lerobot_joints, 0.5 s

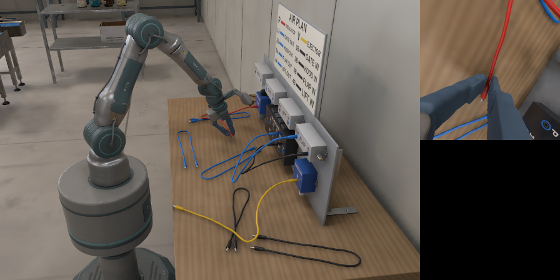R joints -33 23 118 -21 18 125, 515 279 836, 38 11 -92, 88 26 39, 9. Torso joints 50. Base. Camera 414 -1222 1663, 0 87 -50, 100 -1 -1
{"j1.pos": -32.7, "j2.pos": 23.3, "j3.pos": 117.8, "j4.pos": -21.0, "j5.pos": 17.5, "j6.pos": 125.0, "grip.pos": 10, "t1.pos": 49.5, "forward.pos": 0.0, "left.pos": 0.0, "turn_left.pos": 0.0}

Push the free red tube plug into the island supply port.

{"j1.pos": -32.7, "j2.pos": 22.5, "j3.pos": 117.6, "j4.pos": -20.0, "j5.pos": 18.4, "j6.pos": 124.0, "grip.pos": 6, "t1.pos": 49.5, "forward.pos": 0.0, "left.pos": -0.1, "turn_left.pos": 0.0}
